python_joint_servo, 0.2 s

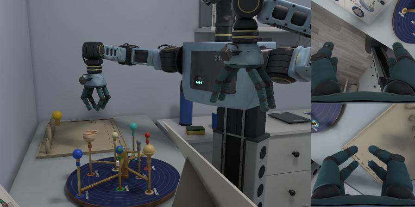R joints 79 94 -71 124 95 -96 98, 358 -381 190, 0 1 -100, 38 -92 0, 20, tips 18 -17 131, 19 18 131, -19 18 131, -19 -18 131. L joints 114 69 -85 120 -68 108 -35, 371 262 307, 0 0 -100, 0 -100 0, 112, tips 19 66 131, 19 -66 131, -19 -66 131, -19 66 131. Torso joints 721. Base. Camera 1007 615 448, -69 -70 -21, -71 70 0
right.servo_j([1.374, 1.637, -1.239, 2.163, 1.660, -1.669, 1.713])
right.gripper.move(0.020)
right.move_thumb(0.018, -0.017, 0.131)
right.move_index(0.019, 0.018, 0.131)
right.move_middle(-0.019, 0.018, 0.131)
right.move_ring(-0.019, -0.018, 0.131)
left.servo_j([1.982, 1.200, -1.487, 2.093, -1.193, 1.892, -0.609])
left.gripper.move(0.112)
left.move_thumb(0.019, 0.066, 0.131)
left.move_index(0.019, -0.066, 0.131)
left.move_middle(-0.019, -0.066, 0.131)
left.move_ring(-0.019, 0.066, 0.131)
torso.move(0.721)
base.move(0.000, 0.000, 0.000)

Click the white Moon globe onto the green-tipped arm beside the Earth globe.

right.servo_j([1.398, 1.866, -1.309, 2.100, 1.661, -1.630, 1.659])
right.gripper.move(0.019)
right.move_index(0.019, 0.018, 0.132)
left.servo_j([1.984, 1.197, -1.487, 2.090, -1.193, 1.894, -0.608])
torso.move(0.720)
